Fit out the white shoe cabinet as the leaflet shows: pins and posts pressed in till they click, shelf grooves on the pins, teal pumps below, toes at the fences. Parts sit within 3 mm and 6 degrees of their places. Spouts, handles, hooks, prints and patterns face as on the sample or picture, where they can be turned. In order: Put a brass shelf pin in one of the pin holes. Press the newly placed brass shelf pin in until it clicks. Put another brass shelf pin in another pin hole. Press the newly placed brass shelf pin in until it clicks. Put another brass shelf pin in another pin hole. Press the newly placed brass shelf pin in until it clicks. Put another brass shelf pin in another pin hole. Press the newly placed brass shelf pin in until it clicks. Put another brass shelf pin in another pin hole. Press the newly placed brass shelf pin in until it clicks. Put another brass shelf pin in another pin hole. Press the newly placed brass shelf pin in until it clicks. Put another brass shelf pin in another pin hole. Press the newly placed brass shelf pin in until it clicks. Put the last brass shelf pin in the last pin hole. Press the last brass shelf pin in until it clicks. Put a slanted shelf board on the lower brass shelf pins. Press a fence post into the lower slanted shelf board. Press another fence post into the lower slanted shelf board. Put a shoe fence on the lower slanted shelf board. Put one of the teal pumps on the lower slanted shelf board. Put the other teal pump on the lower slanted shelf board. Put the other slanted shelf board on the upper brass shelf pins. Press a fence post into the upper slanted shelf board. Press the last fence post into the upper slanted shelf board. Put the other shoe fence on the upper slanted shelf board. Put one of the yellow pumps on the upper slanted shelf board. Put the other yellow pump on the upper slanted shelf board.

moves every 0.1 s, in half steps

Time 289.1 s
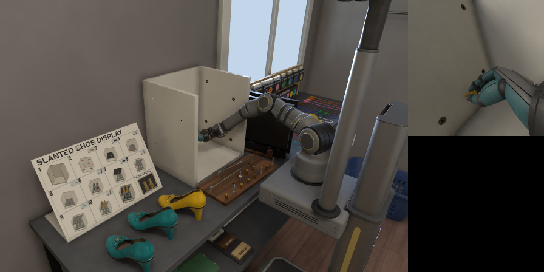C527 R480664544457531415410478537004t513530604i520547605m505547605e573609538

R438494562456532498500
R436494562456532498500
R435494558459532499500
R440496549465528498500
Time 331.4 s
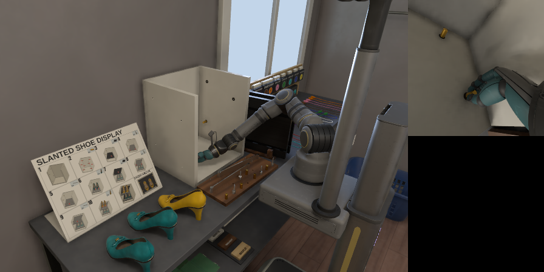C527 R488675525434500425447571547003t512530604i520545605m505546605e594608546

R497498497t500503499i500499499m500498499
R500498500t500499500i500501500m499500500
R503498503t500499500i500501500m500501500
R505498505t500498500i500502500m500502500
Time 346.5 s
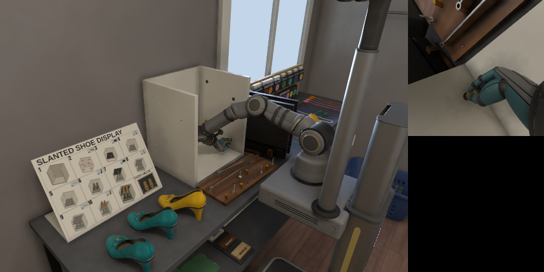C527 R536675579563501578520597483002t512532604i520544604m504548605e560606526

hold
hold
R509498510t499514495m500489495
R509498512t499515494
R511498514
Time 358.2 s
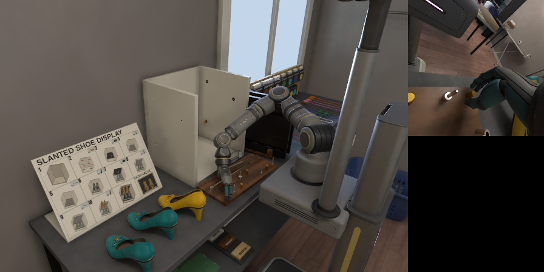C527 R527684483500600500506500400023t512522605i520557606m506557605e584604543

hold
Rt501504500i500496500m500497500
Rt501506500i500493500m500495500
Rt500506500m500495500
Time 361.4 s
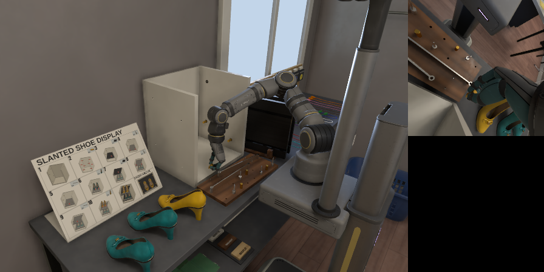C527 R512660502458584535548553430002t513532604i520544605m505549605e584585534

R470462548534462523500
R470462548534464523500
R472462548534464523500
R472460548534462523500
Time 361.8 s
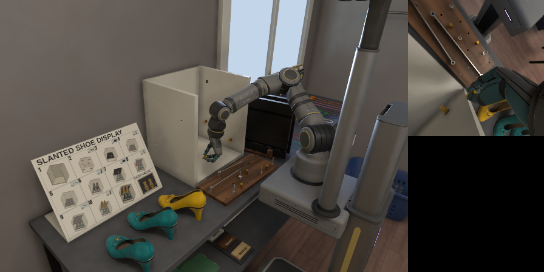C527 R506654509441571539552570451002t512532604i520544605m505550605e587581532

R472460550534462521500
R471460550534462521500
R471460550534462521500
R468458548534462523500
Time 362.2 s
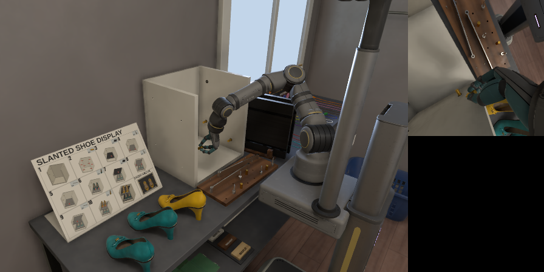C527 R501647516426556537551583476002t512532604i520544605m505550605e590578531

R468458548534462523500
R466458549534462523500
R464460549534462521500
R462460548534462521500e524500505
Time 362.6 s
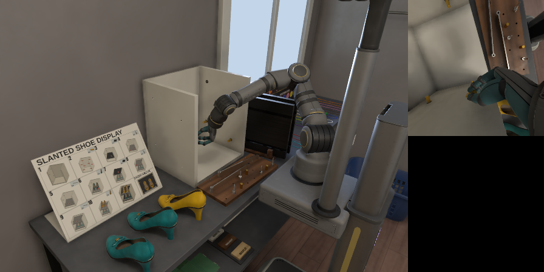C527 R495640524413541529543590501002t512532604i520544605m505550605e595576531

R460460548534462521500e522504507
R459460546534462523500e521506510
R460460548534462523500
R459462546532462523500
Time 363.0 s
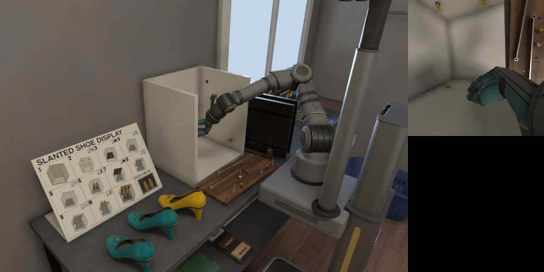C527 R489634530405526516530592525002t512532604i520544605m505550605e598577532

R459462546532462521500
R459462546534462521500
R459462546534462521500
R459464546534462521500
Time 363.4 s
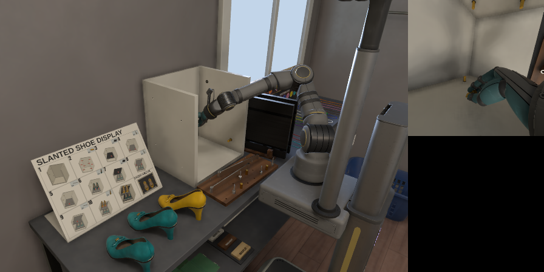C527 R482628537401514499512588546002t512532604i520544605m505550605e600579534

R461464546534462523500
R463464545532462523500
R465464545532462523500
R465464545534462521500
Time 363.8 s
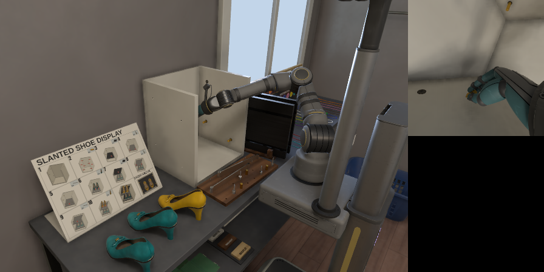C527 R476622543402504480491579561002t512532604i520544605m505550605e601582536

R467466545534462521500
R467468545534462521500
R467468545532462523500
R470464546532462523500
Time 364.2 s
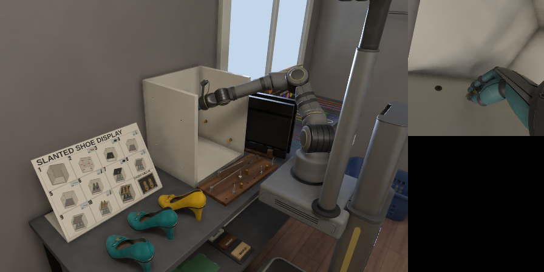C527 R471617549408498461469565569002t512532604i520544605m505550605e598581536

R472458546534462523500
R473456543534462523500
R474458539534462523500
R472464537532462521500
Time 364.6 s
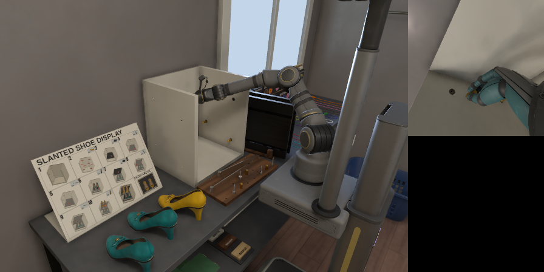C527 R467611555418496442448547571002t512532604i520544605m505550605e589579532

R471468533532464521500
R471472527527468518500
R473478518524472515500
R475482508519480512500
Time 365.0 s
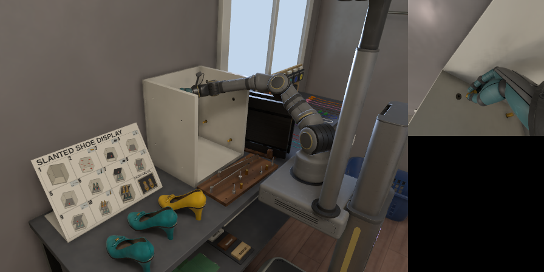C527 R463607558430499429432531566002t512532604i520544605m505550605e581587534

R477486497512486509500
R479492490508492506500
R482494486
R488496491t499505498i499497499m500495498
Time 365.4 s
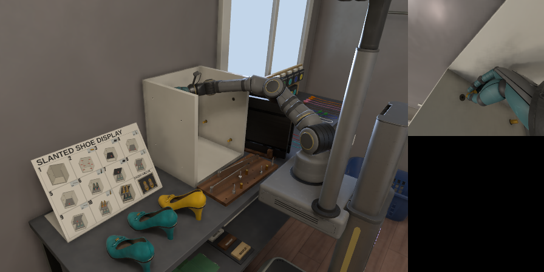C527 R459606557434500425428526564002t512532604i520544605m505550605e576591534

R492498494
hold
Rt500507498i499498499
hold
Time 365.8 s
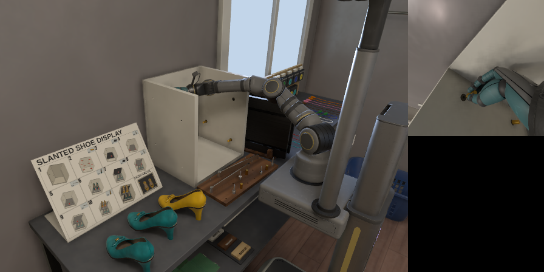C527 R459606556434500425428526564003t512531604i520544605m505549605e576591533

hold
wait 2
R502498500
R504498499
hold
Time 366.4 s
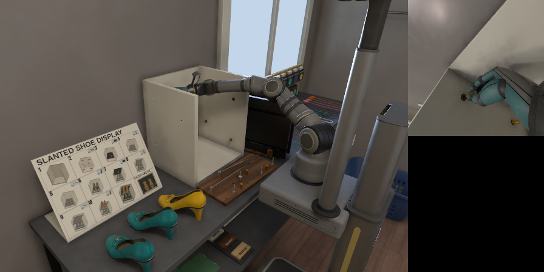C527 R459605556434500425428526564003t512531604i520544605m505550605e576591533

hold
hold
hold
R497498497500502500500t501509497i499497498m500494497
R494496491501504498500
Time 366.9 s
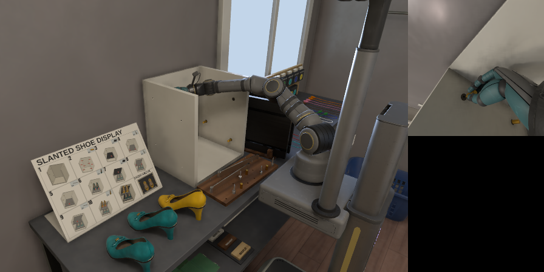C527 R459605556433500425428526564003t512532604i520544605m505549605e576591533

R491496490i499497499
R490498492
R490502494t500509497i499496499m500493497
R490502494
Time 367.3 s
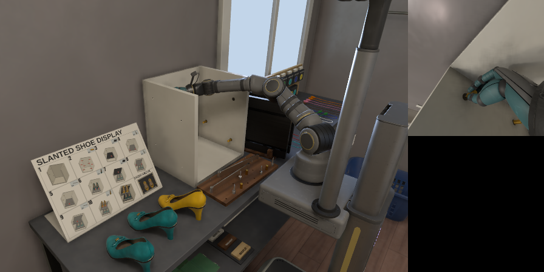C527 R457605555432501426429526565002t512532604i520544605m505549605e576590533

R489502488t500510496
R485498481
R488498482i499496498
R490498484t501511496i499495498m500492497
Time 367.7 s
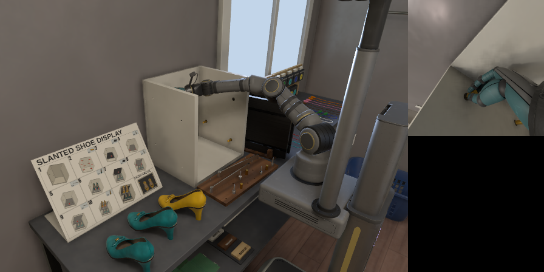C527 R456605554432501427429526566002t512532604i520543605m505549605e575590532

Rt501512496m500491496
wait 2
R497498495t500506498i499498499m500495498
R500500500t499500500i499500500m500499500
R503500503t500499500i500501500m500501500
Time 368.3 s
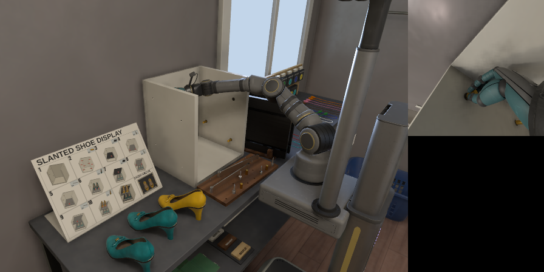C527 R456605553432501427429526566003t512532604i520543605m505550605e575590532

R503500505t500498500i500502500m500502500
R511500512t500498500i500503500m500502500
R517500519t500498500i500503500m500502500
R523500519t500493500i500512500m500507500
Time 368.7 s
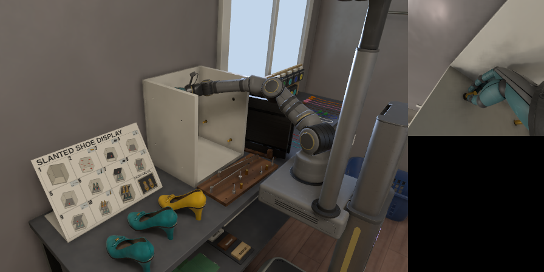C527 R457606555432501426429526566008t512529604i520546605m505553605e575591533

R524502513t501494500i500510500m500506500
R525504502t501495500m500503500
R525506492m500499500
R517506486t500498500
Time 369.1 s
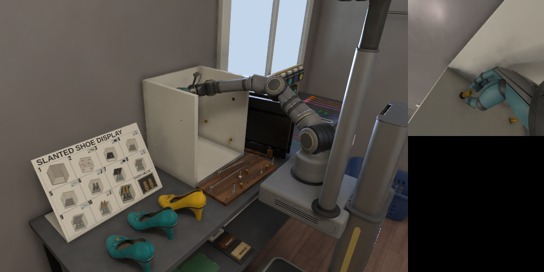C527 R460606556432501426429526566021t513523604i520556605m505557605e578589534

R509504484
R501502485
R495500487
R493500487
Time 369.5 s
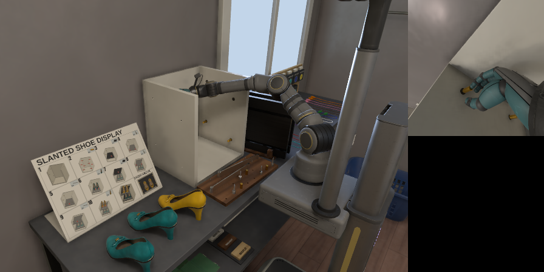C527 R461607554432501427429526566022t513522604i520556605m505556605e580588534

R490500482i500501501
R487498478
R483498473
R483498471
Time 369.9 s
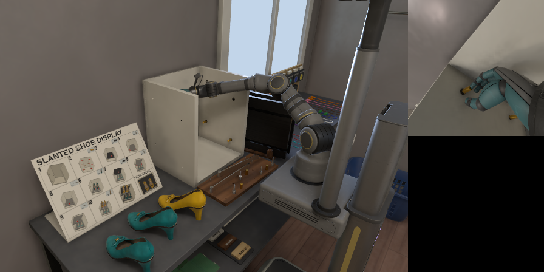C527 R461607554431501428430526567022t513522604i520557605m505556605e580588534

R482498467
hold
Ri499496500
R485500471500494500500
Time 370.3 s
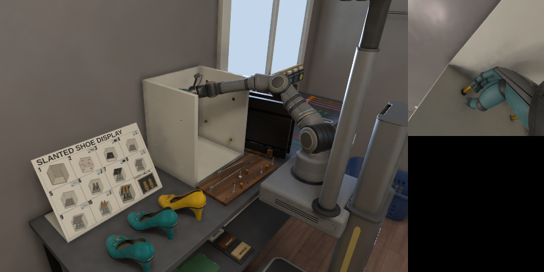C527 R460607553430501428431526568024t513522604i521561606m505556605e580587534

Ri499494500
hold
Ri499493499
Ri499493499
R488502466i499492499
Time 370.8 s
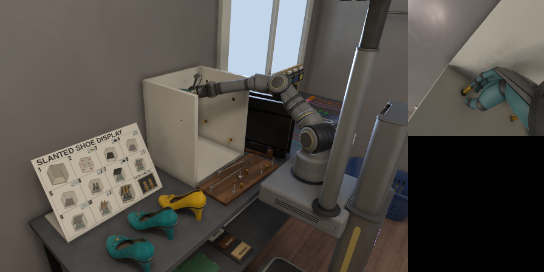C527 R460607554430500429431526568023t513522604i521559606m505556605e580587534

R489502461
R490502459
R490500459i498490498
R489500460
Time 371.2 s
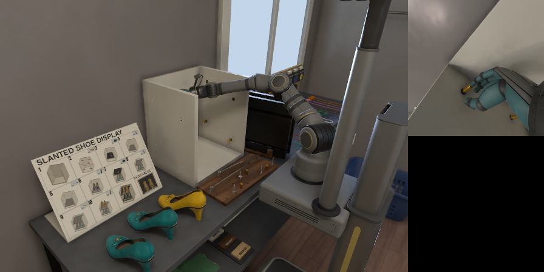C527 R461607553429500429432526568024t513522604i522561606m505556605e581587534

Ri497488497
Ri497488497
Ri497491498
hold
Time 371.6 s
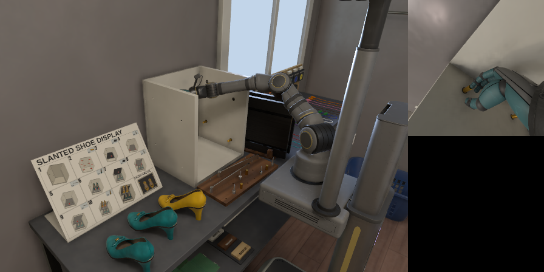C527 R461607552430500429431526568022t513522604i520556605m505556605e581587534

hold
R495502487
R500502502
R507500513i499494499
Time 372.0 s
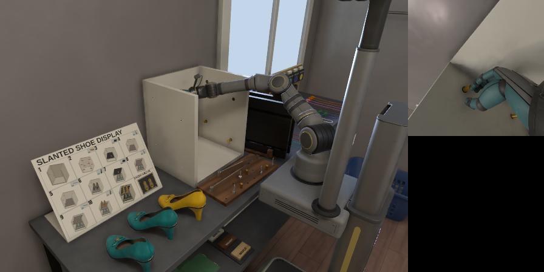C527 R461607552431500427430526566019t513522604i518550604m505556605e581587534

R515500519i500498500
R526504525502496501500i501504501
R536510520507494503500i502507502
R541522501515488503500
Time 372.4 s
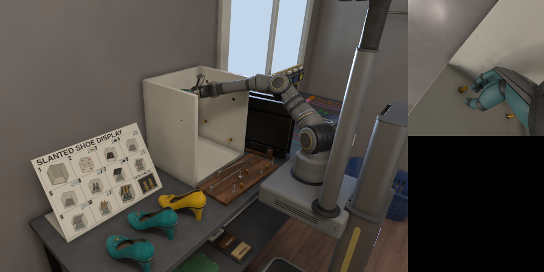C527 R464608555433501426428524565021t513522604i519554605m505556605e582588535

R544534477521484503500i501504501
R549548456530478505500
R554554440536472506500
R560558433539470507500
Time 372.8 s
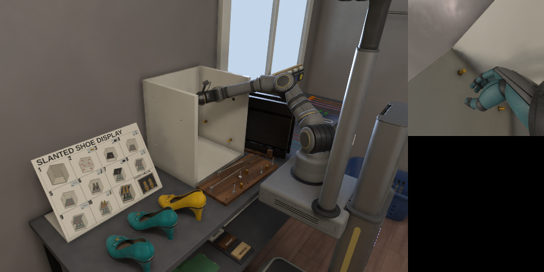C527 R472615548442512420420513559022t513522604i520556605m505556605e587587537

R566556429541468507500
R572554432541468507500
R579550434541468507500
R584546439540466505500
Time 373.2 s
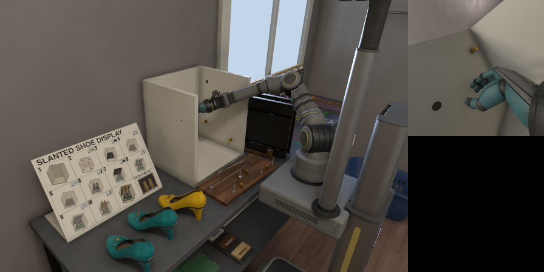C527 R484625538455528415412498547022t513522604i520556605m505556605e595586538

R588542445540466505500
R589540451542466505500
R588538453541466507500
R583540458541466507500
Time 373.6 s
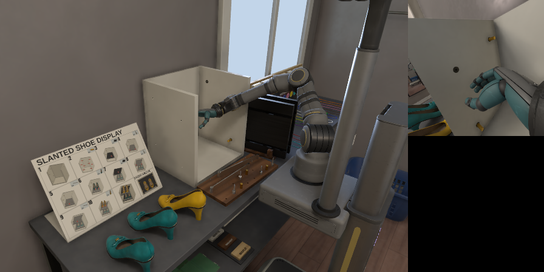C527 R498631530468546417405486529022t513522604i520556605m505556605e602582537

R577542461540466505500
R570544467540466505500
R564544473540464505500
R558546476538464505500
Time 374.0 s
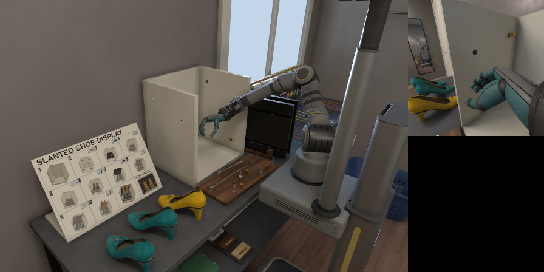C527 R509639525481562424402479507022t513522604i520556605m505556605e606579535

R555546481538464505500
R554546483538466505500
R555546487539466507500
R558546493541466507500
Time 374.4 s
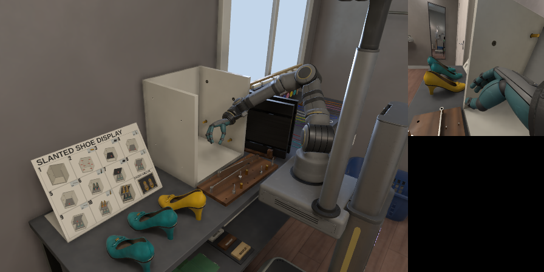C527 R518647523491576436404476485022t513522604i520556605m505556605e607578534

R560544494541466507500
R563542498540466505500
R566542499540466505500
R568542501540466505500
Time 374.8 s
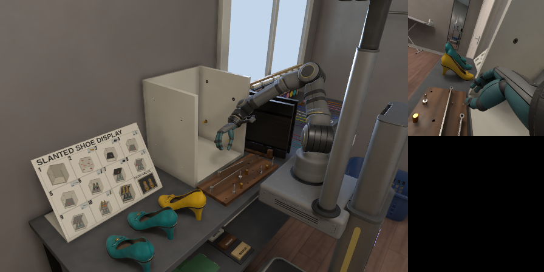C527 R528654523499588453410479463022t513522604i520556605m505556605e610575531

R571542504541466507500
R573542504541466507500
R575542505541466507500
R575542505540466505500
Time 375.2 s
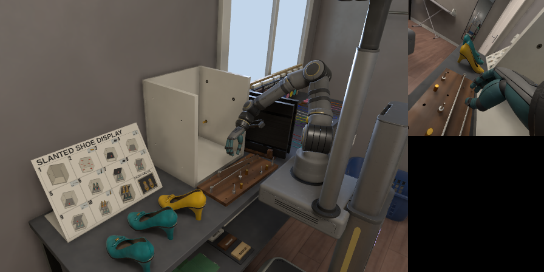C527 R539661524501596473419485443022t513522604i520556605m505556605e613572528

R575544505538468505500
R571544506536470504500
R565542505532474505500
R552540504528478504500
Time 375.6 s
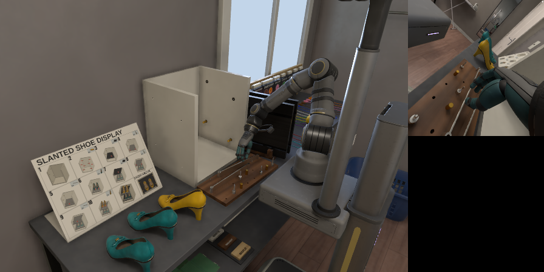C527 R550668525501600492429495430022t513522604i520556605m505556605e617570524

R540538503521484503500
R525536502513488501500
R515534503
hold
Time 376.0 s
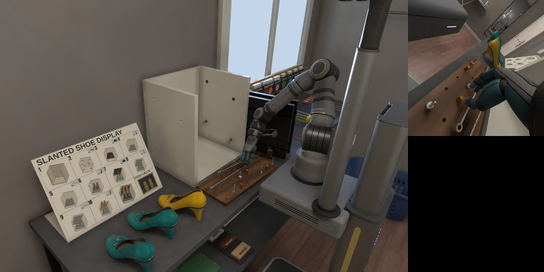C527 R555673526500600499434500425022t513522604i520556605m505556605e619570524

R502514501502500500500
hold
hold
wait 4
R498500500
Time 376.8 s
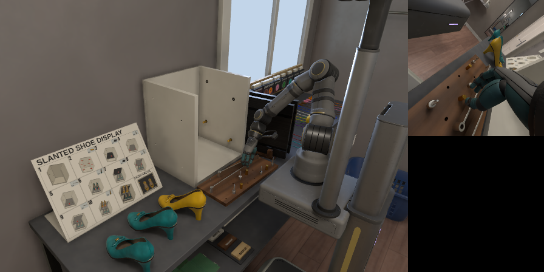C527 R555675526500600500434500425022t513522604i520556605m505556605e619571525

hold
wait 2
R499508502
R497520503
R496532501500498500500
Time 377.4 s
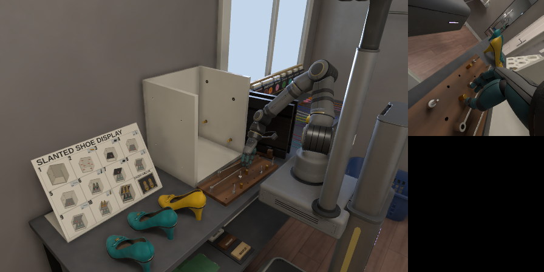C527 R554676526500600500434500425022t513522604i520556605m505556605e618572526

R496538501
R498538500
R500534500
R500528500
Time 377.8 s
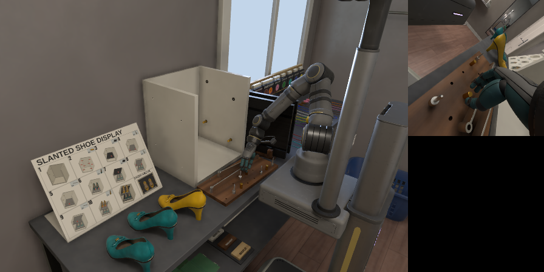C527 R554682526500600500434500425022t513522604i520556605m505556605e617575531

R500522500
hold
R500508500
hold
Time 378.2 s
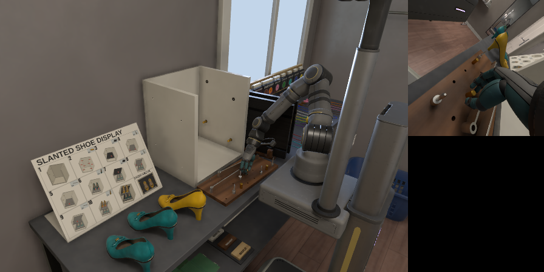C527 R554684526500600500434500425022t513522604i520556605m505556605e617577532

Rt500502500i500497500m500497500
Rt500505500i500495500m500495500
Ri500495500
Ri500494500m500495500
